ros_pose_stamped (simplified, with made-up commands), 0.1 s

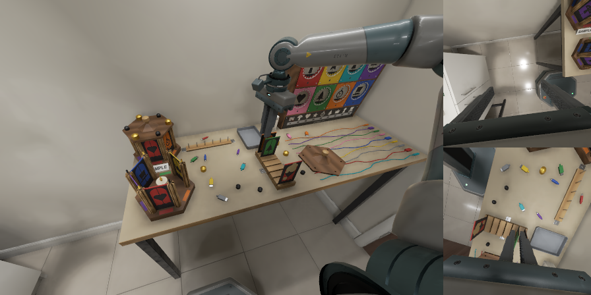R 547 -313 174, 0 0 -100, 98 18 0, 13. L 458 536 296, 0 0 -100, 0 -100 0, 128. Base. Head -16 42. Camera 134 -22 528, 71 -20 -67, -27 -96 0
right_pose: {position: {x: 0.5469, y: -0.3127, z: 0.1743}, orientation: {x: -0.639, y: -0.770, z: -0.001, w: 0.002}}
right_gripper: {position: 0.0129}
left_pose: {position: {x: 0.4577, y: 0.5357, z: 0.2957}, orientation: {x: 1.000, y: 0.001, z: -0.001, w: 0.001}}
left_gripper: {position: 0.1280}
base: {forward: 0.0000, left: 0.0000, turn_left: 0.000}
head: {pan: -0.279, tilt: 0.733}

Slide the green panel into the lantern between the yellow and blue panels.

right_pose: {position: {x: 0.5545, y: -0.3548, z: 0.1695}, orientation: {x: -0.703, y: -0.711, z: 0.003, w: 0.000}}
left_pose: {position: {x: 0.4577, y: 0.5356, z: 0.2957}, orientation: {x: 1.000, y: 0.001, z: 0.000, w: 0.000}}
